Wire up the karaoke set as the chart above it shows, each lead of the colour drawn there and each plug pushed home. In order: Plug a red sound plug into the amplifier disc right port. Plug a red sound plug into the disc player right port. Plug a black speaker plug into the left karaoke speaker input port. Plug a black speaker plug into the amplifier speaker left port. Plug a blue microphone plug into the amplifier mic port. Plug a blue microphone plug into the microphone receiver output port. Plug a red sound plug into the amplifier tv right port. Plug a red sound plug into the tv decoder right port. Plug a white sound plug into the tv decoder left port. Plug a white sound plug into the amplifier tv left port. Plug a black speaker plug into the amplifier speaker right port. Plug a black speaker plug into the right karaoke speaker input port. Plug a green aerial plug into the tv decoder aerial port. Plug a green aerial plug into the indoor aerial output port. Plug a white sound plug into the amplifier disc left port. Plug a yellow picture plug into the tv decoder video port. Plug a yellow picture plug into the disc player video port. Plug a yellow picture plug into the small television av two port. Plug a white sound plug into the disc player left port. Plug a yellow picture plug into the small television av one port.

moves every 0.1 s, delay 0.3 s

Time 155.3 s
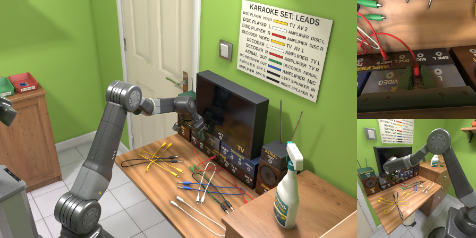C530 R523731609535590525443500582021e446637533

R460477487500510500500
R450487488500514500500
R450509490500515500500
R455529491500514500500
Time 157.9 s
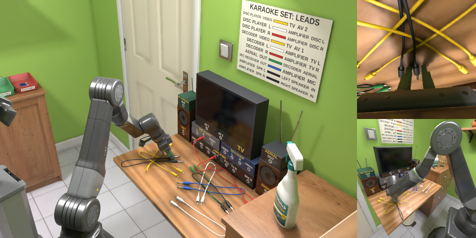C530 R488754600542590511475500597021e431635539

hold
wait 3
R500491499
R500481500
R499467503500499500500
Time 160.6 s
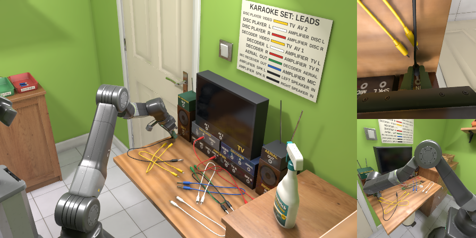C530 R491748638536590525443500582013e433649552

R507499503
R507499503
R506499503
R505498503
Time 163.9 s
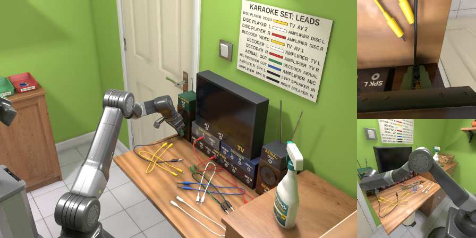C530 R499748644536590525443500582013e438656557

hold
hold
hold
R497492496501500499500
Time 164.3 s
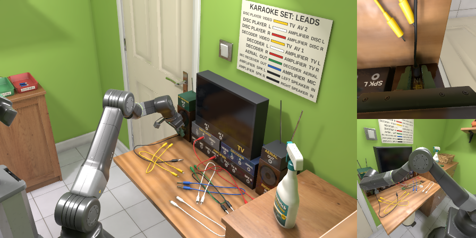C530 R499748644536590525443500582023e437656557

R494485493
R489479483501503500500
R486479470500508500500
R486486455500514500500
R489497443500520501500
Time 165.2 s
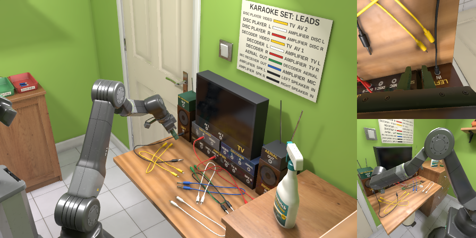C530 R492740621541590516465499594023e431640544

R494501459499515500500
R496500474499510500500
R498500488
R499500496
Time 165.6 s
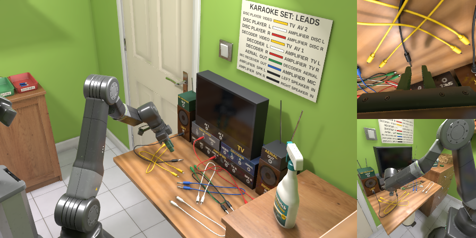C530 R488740596544590503494499600023e428631533

hold
hold
R503507500500496501500
R507515501500491500500
R509522501500489500500
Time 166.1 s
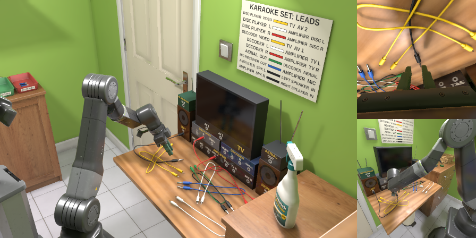C530 R487740592544590500500500600023e428629531

R508524501500489500500
R505520501501493500500
R502513500
R500507499500499500500
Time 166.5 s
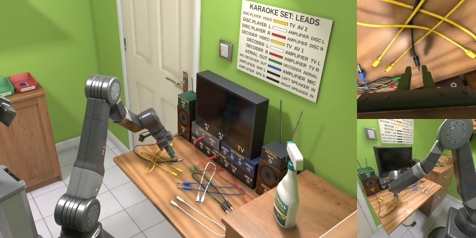C530 R490748593543590505487501599023e431632534

hold
R499499499
R499499499500500500477
hold
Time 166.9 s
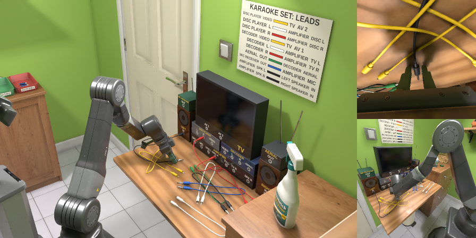C530 R491754593543590508482500598023e433634536

R500499499
hold
hold
hold
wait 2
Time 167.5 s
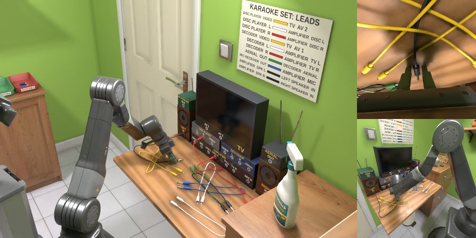C530 R491754593543590507482500598023e433634536

hold
hold
hold
R500490499
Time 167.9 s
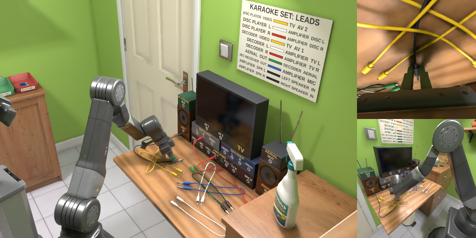C530 R491754593543590507482500598013e433634536

R500480500
R499467501500498500500
R497456503500495500500
R495447506500491500500
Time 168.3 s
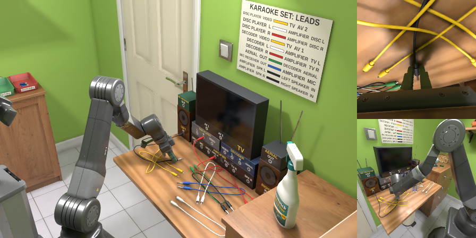C530 R491749593543590508482500598013e432632534

R495448510500488500500
R503475521500483500500
R512508531500480500500
R518534532500483500500
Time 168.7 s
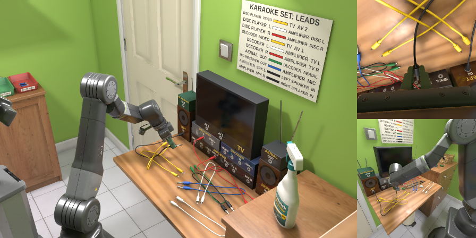C530 R490728596542590513469500595013e427624523

R519544527501487500500
R520540522501492500500
R521530518501496500500
R518517514500498500500
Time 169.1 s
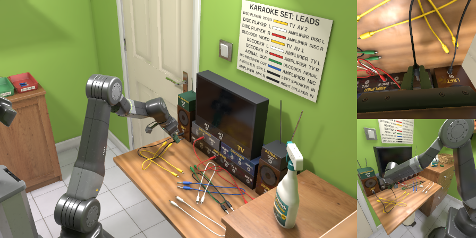C530 R496739610536590523446500584013e434633534

R514506510
R507500504
R502499500
hold
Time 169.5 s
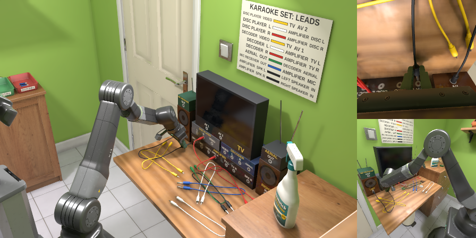C530 R504748617535590524443500582013e440641542

hold
R503500501501500500500
R506499504501500499500
R506499504
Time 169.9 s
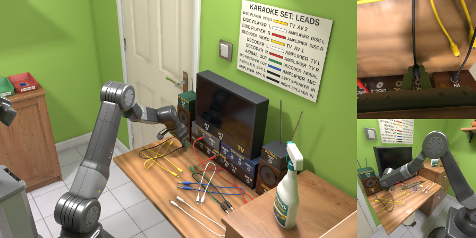C530 R505748617536590525443500582013e440641542

R505499503
R505499503
R505499502
R503499501
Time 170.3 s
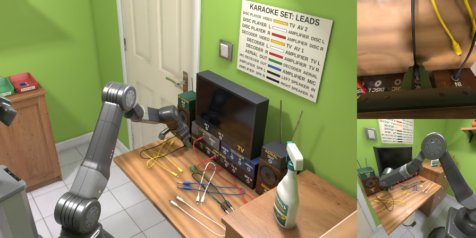C530 R507748619536590525443500582013e441642543

hold
hold
hold
hold
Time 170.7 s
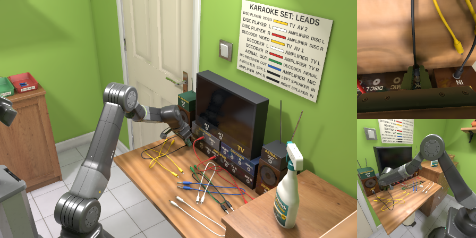C530 R509748620536590525443500582013e442644544

R503499501
R507499504
R508499505
R509499505
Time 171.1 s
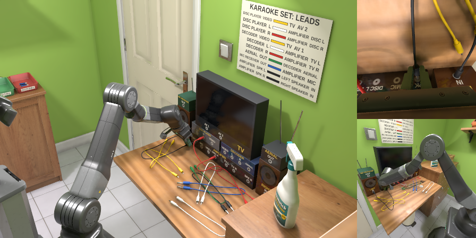C530 R509748620536590525443500582013e442644544

R509499505
R510499506
R512499508
R511499507
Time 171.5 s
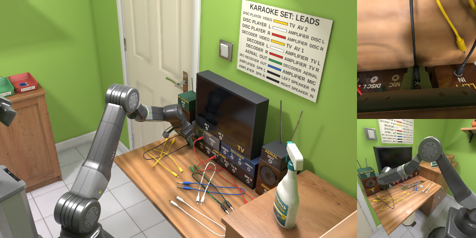C530 R512748622536590525443500582013e444646545

R508499505
R507499505
R504499503
R501499501
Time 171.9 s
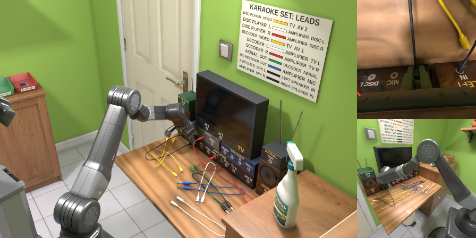C530 R514748623535590524443500582013e445648547

R501499500
hold
hold
R500499499500500500500
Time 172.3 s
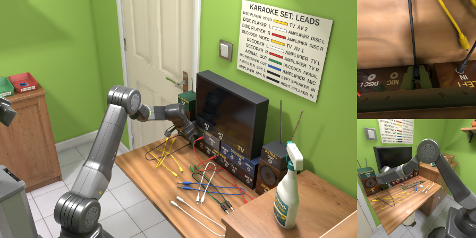C530 R514748623536590525443500582013e445647546

hold
hold
hold
R500499499500500500510
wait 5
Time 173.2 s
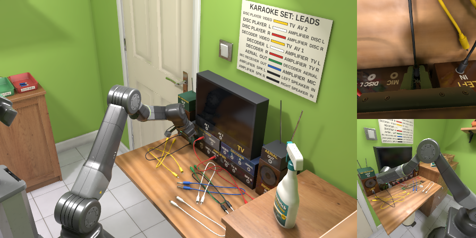C530 R514748623536590524443500582013e445647546

hold
hold
R496492497501500499500
R493484493501499499500
R489474486501495500500
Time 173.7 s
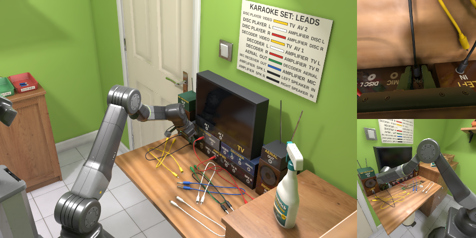C530 R514748623536590524443500582023e445647546

R486467478500490500500
R487462468500480500500
R489461460500471500500
R491459456500467501500
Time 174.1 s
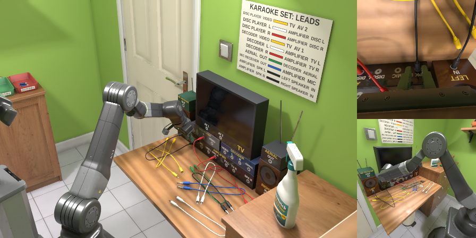C530 R510740619535590528438500579023e442642541

R491460455499466501500
R491463452499463500500
R491469449499460500500
R493480447500457501500
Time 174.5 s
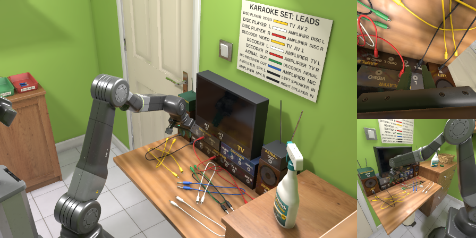C530 R505720599517590541408500539023e437624516

R496493446500454501500
R500510447499454500500
R503525449499455500500
R506538452499457501500
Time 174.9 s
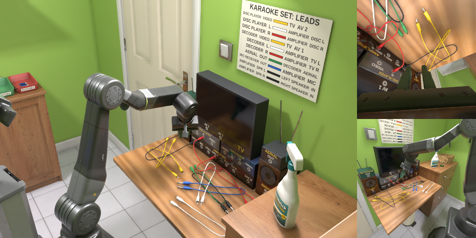C530 R502711579493590544401500484023e437619504

R508544456499460501500
R509544459499463501500
R508540463500467500500
R506530472500475500500
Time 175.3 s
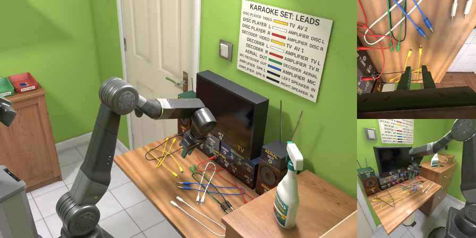C530 R505726555466590527438500422023e452625505

R503518482499484500500
R501508492499492499500
hold
R499500499500500500500
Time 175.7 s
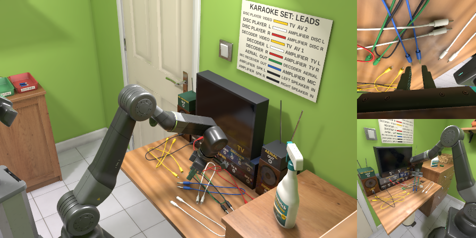C530 R508740543457590512473500404023e463632508

hold
R499500500500500500497
R494506502500500500497
R490514503
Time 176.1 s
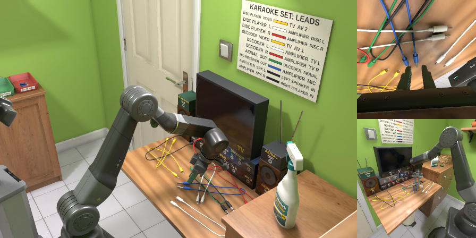C530 R508741542457590511475500403023e463632508

R488521503500501499500
R488525503
R492521502
R497514500
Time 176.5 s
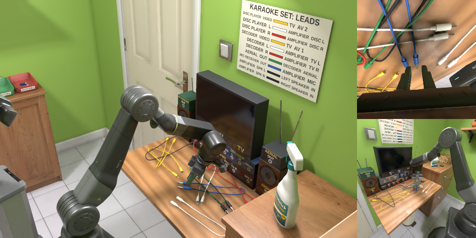C530 R505745543457590511475500403019e463632509

R499507499
R499502500
hold
R499499500500500500480
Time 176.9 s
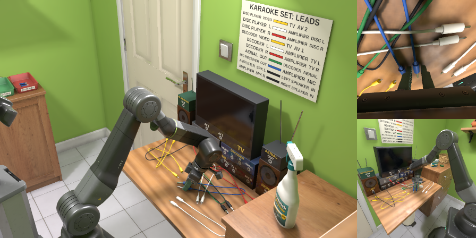C530 R503753544458590511474500403020e465635512

hold
hold
hold
hold
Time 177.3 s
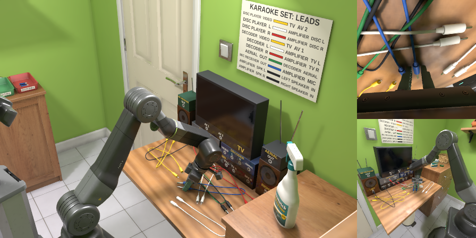C530 R503754544458590511474500403019e466635512

hold
R503496498500499500500
R508493497500497500500
R514494496500496500500
R517497494500495500500
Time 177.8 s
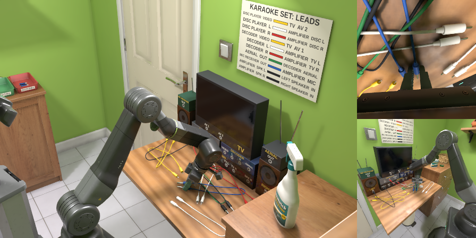C530 R503753544457590511474500403013e466635512

R518499493500495500500
R518499493500496500500
R516500495500496500500
R514501496500496500500
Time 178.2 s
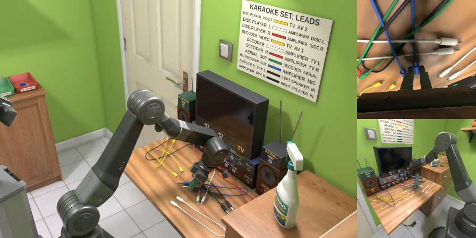C530 R510752542457590508481500402013e468637512

R512501497500497499500
R509501497500498499510
R505501498500499500507
hold
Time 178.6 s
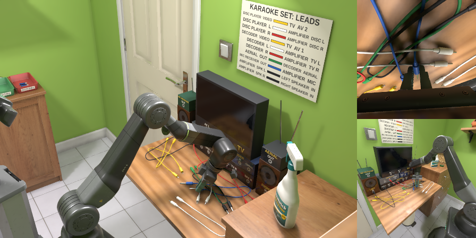C530 R517752540456590506487500401013e473641512

hold
hold
hold
hold
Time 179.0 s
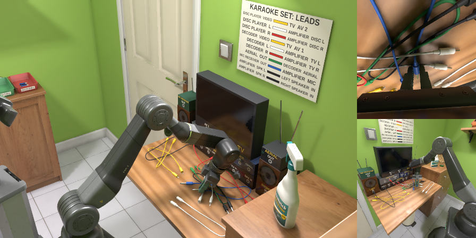C530 R519753539456590505488500401018e475643512

hold
hold
hold
hold
hold
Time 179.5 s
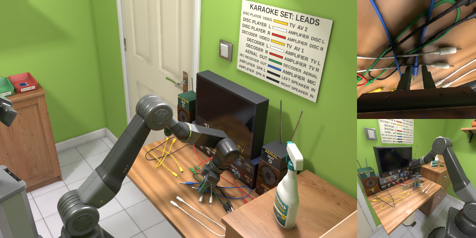C530 R519753539456590505488500401020e475642512

hold
R499499500
R498499501
hold
R499499500
hold
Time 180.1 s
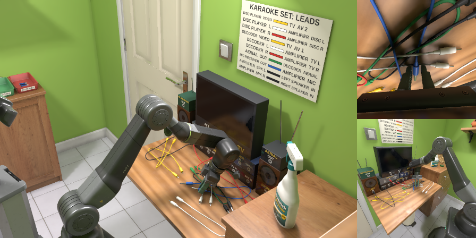C530 R519753539456590505488500401020e475642512

hold
hold
R499491500
R499482499500503500500
